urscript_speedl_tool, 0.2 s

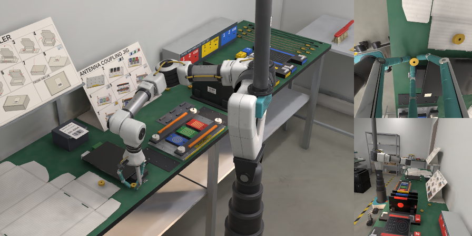R -177 1365 1579, -5 99 10, -44 -11 89, 21, tips 0 -14 199, 16 9 200, -16 8 199. Base. Camera 1368, 0 55 84, 100 0 0

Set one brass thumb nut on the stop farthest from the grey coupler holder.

speedl(in_tool([-0.009, 0.014, -0.092, 0.00, 0.00, 0.00]), a=5)
rq_move(245)
set_thumb([0.000, 0.000, 0.000])
set_index([0.000, 0.000, 0.000])
set_middle([0.000, 0.000, 0.000])
set_base([0.000, 0.000, 0.00])
